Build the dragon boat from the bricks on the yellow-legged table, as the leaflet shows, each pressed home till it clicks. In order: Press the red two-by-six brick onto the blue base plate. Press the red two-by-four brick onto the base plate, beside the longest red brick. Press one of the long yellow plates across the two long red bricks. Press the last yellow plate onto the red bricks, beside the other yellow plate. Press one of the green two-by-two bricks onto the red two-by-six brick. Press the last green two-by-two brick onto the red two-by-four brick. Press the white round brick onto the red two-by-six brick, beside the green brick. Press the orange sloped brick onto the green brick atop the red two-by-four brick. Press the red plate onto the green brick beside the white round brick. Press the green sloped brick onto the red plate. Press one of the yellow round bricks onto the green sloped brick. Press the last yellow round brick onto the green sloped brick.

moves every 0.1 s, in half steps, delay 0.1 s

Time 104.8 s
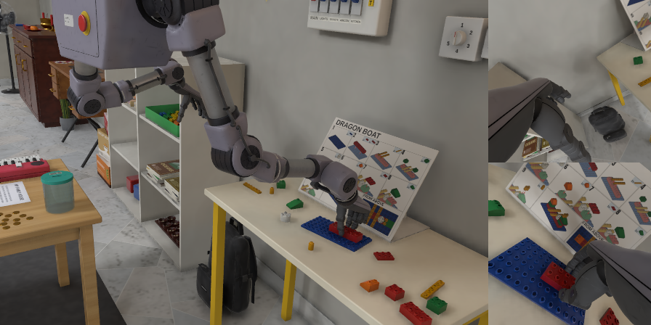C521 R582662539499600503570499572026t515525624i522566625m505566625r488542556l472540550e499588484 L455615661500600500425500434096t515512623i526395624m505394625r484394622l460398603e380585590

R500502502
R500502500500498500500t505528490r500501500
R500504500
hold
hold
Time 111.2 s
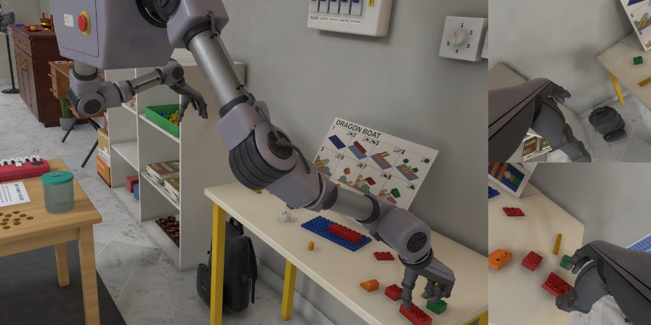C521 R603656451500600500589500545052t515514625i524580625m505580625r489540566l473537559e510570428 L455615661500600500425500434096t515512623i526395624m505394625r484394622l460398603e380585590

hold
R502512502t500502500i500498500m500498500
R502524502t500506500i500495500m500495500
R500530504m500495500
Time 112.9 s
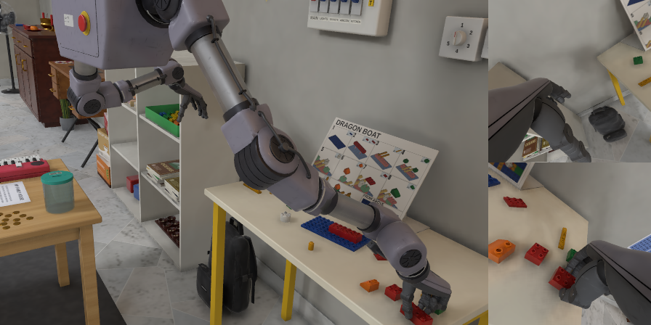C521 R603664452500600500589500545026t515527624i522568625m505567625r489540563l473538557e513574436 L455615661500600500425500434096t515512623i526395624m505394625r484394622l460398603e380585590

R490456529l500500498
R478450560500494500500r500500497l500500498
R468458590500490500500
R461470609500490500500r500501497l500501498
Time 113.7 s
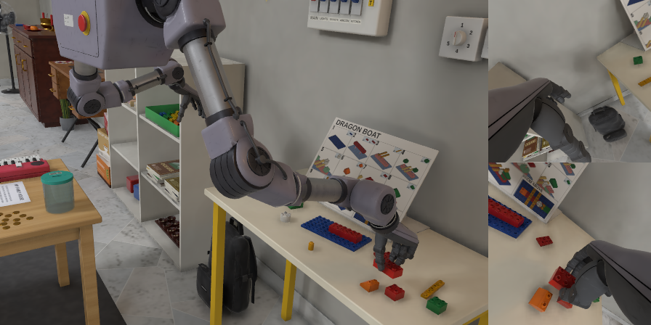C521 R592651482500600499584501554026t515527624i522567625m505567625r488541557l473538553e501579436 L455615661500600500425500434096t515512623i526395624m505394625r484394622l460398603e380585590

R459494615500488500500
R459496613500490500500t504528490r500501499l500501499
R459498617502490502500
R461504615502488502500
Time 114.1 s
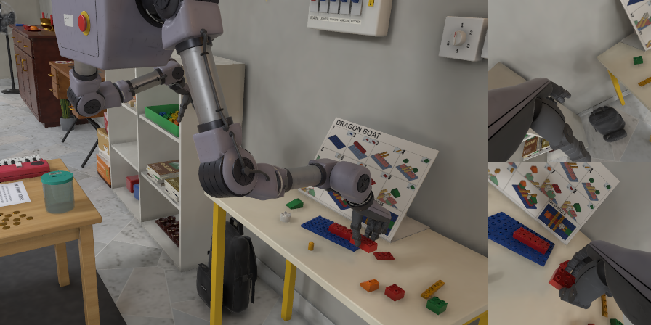C521 R583650507500600500580500560026t515527624i522567625m505567625r488542556l472540551e495588452 L455615661500600500425500434096t515512623i526395624m505394625r484394622l460398603e380585590

R461506615500488500500
R461508611500490500500
R459512613500490500500
R459518613500490500500
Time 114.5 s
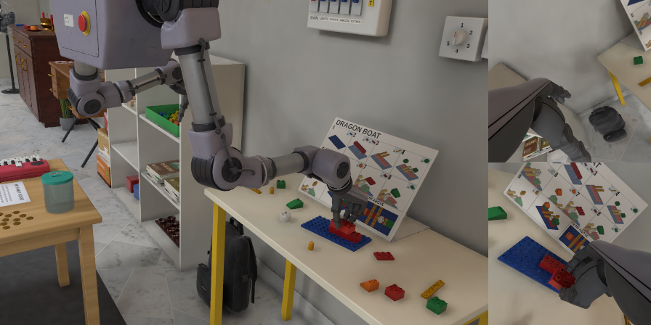C521 R575651531499600500575500567026t515526624i522567625m505567625r488543556l472540550e489592473 L455615661500600500425500434096t515512623i526395624m505394625r484394622l460398603e380585590

R463524607500490500500
R471532582500492500500
R483534549500494500500
R493526520
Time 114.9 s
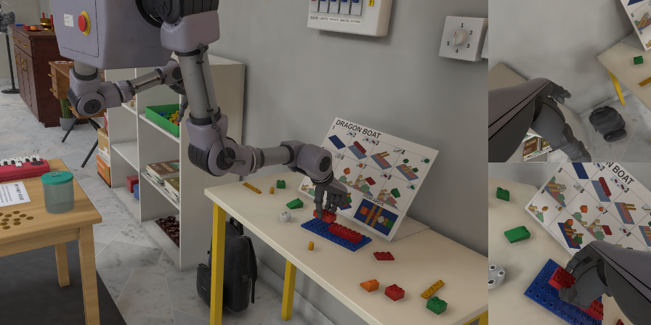C521 R567656553499600500570501572026t515526624i522567625m505567625r488543556l472540550e486590492 L455614661500600500425500434096t515512623i526395624m505394625r484394622l460398603e380585590

R498514506
R500504500
hold
hold
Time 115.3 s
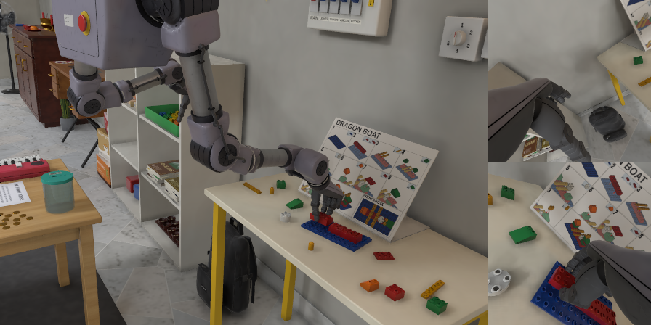C521 R566660556499600500569501573026t515526624i522567625m505567625r488543556l472540550e486589494 L455615661500600500425500434096t515512623i526395624m505394625r484394622l460398603e380585590

hold
R505502492502502498500
R509504485504502498500
R509506487
R504508494
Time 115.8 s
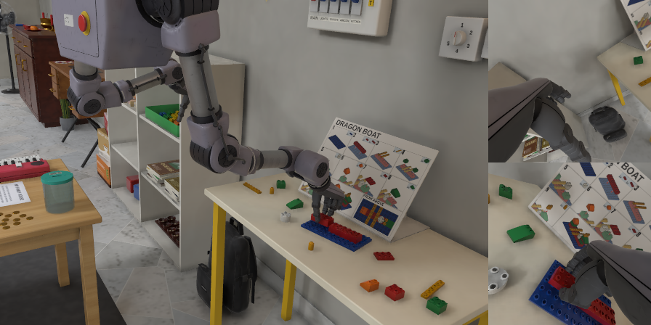C521 R567660554500600501569499572026t515526624i522567625m505567625r488543556l472540550e487590493 L455615661500600500425500434096t515512623i526395624m505394625r484394622l460398603e380585590

R502506500
R500506500
R500506500
R498506500
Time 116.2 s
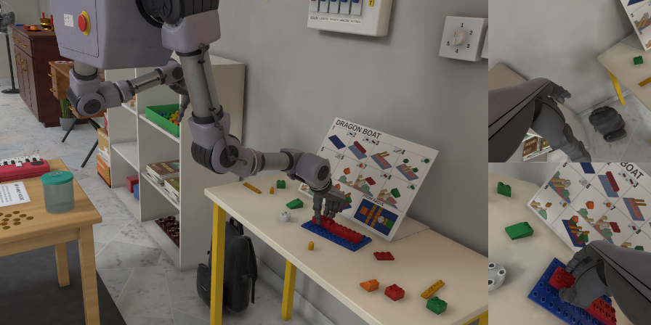C521 R568661554500600501569499572026t515526624i522567625m505567625r488543556l472540550e487590493 L455615661500600500425500434096t515512623i526395624m505394625r484394622l460398603e380585590

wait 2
Rt502514496i499492498m500493497
R498500500t500499500i500499500m500499500
Ri500501500m500501500
hold
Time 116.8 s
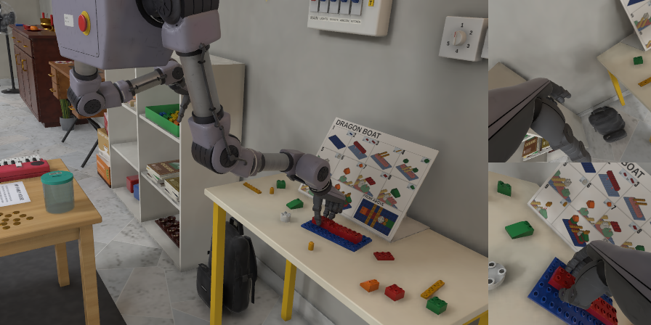C521 R568662554500600501569499572027t515525624i522568625m505567625r488543556l472540550e487590493 L455615661500600500425500434096t515512623i526395624m505394625r484394622l460398603e380585590

R500498500t500501500i500501500m500501500
R500494500t501500500i500501500m500501500
R502480500t500496500i500505500m500505500
R504468502t500491500i501508500m500508500r500498505l500499504
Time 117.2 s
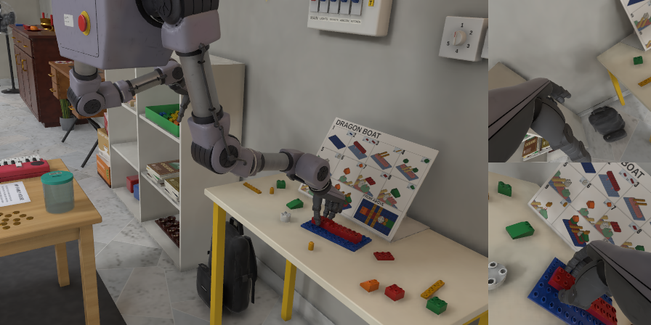C521 R567661554500600501569499572031t515524625i522569626m505569625r488543556l472540550e487590492 L455615661500600500425500434096t515512623i526395624m505394625r484394622l460398603e380585590

R508470507t500491500i501509500m500509500r500499505l501497505
R515482515498500500500t500495500i500505500m500505500r500500506l501498506
R523492521r500499505l500499505
R527498522r500499504l500500504
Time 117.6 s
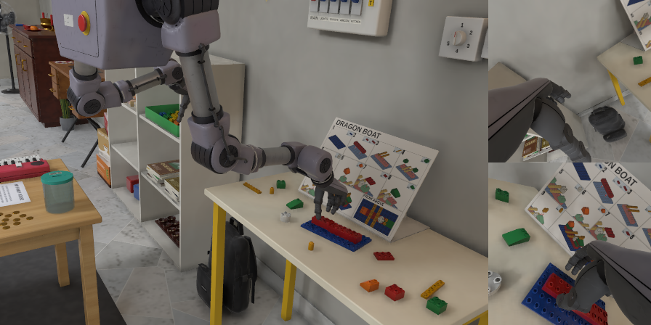C521 R569656555500600501569499572048t515515625i523578626m505578625r488542561l473538555e488589493 L455615661500600500425500434096t515512623i526395624m505394625r484394622l460398603e380585590

R521504517r500499503
R513508509
R504516504
R502520500
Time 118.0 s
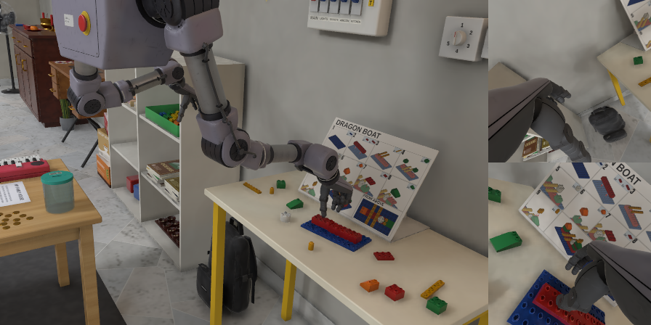C521 R573656559500600500569500572048t515515625i523578626m505578625r489540565l473538559e493587497 L455615661500600500425500434096t515512623i526395624m505394625r484394622l460398603e380585590

R498520500
R496520498
R492526495
R487530491t500504500
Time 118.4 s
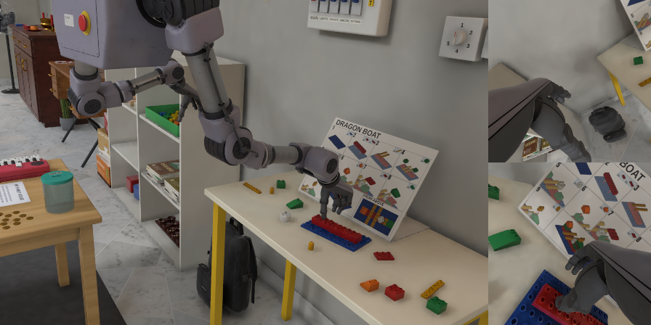C521 R574659559500600500570500572051t515512624i523578626m505578625r489540565l473538559e494586498 L455614661500600500425500434096t515512623i526395624m505394625r484394622l460398603e380585590

R485532491500500500500t500505500
R483536491t500506500
hold
Rt500507501
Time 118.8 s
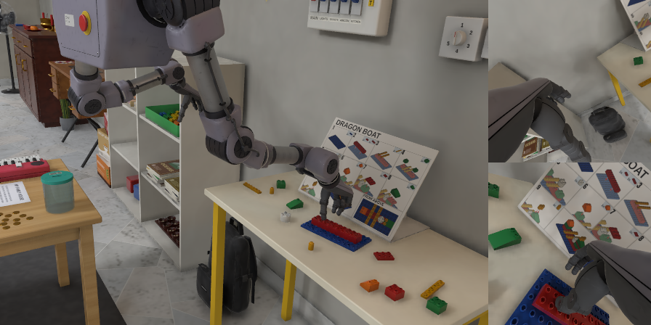C521 R574659559499600499570501572052t515512624i523578626m505578625r489540565l473538559e495586499 L456615661500600500425500434096t515512623i526395624m505394625r484394622l460398603e380585590

R485526491t500508501
R489516491
R494504494t501508500
R498494496t501507500
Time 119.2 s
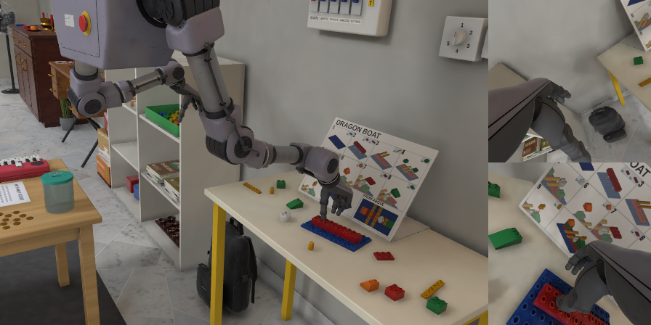C521 R574659559498600499570502572049t514514624i523578626m505578625r489540565l473538559e495586499 L455615661500600500425500434096t515512623i526395624m505394625r484394622l460398603e380585590

R502492500
Rt500499500
Rt500496500
Rt500495500
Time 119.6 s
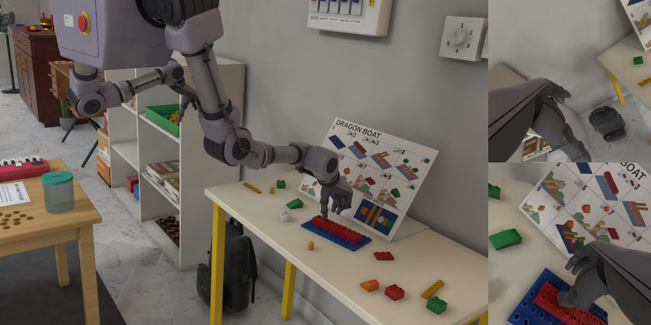C521 R574658559500600500570500572043t515520624i523578626m505578625r489540565l473538559e494587498 L455614661500600500425500434096t515512623i526395624m505394625r484394622l460398603e380585590

R500496500
R500476500
R500452500
R500428500
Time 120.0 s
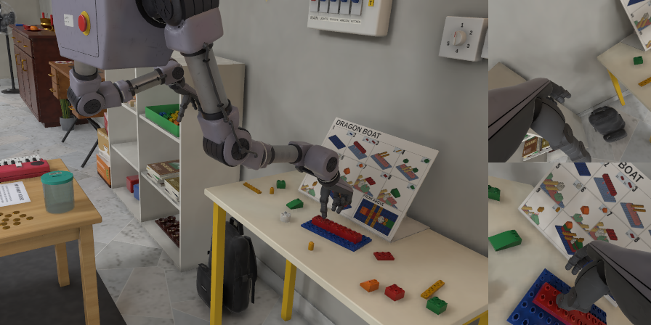C521 R574656559500600500570500572047t515516624i523578626m505578625r489540565l473538559e493587498 L455614661500600500425500434096t515512623i526395624m505394625r484394622l460398603e380585590

R500414500
R500428500
R500456500
R500478500
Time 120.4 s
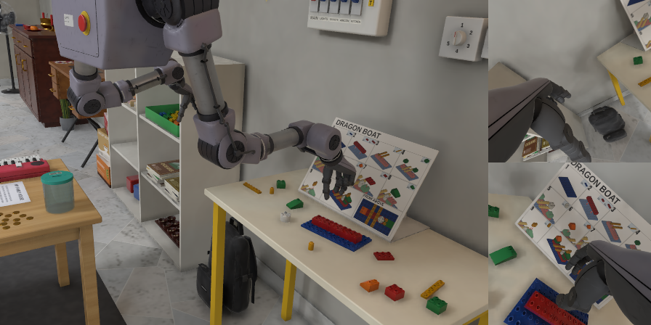C521 R574640559500600500570500572048t515516624i523578626m505578625r489540565l473538559e491588496 L455615661500600500425500434096t515512623i526395624m505394625r484394622l460398603e380585590

hold
hold
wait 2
B500501501
B501503507
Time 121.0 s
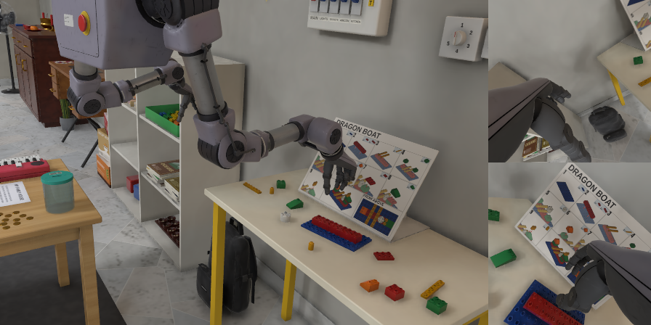C521 R574638559500600500570500572048t515516624i523578626m505578625r489540565l473538559e491588496 L455615661500600500425500434096t515512623i526395624m505394625r484394622l460398603e380585590

B501507519
B501512533
B501517545
B502521556
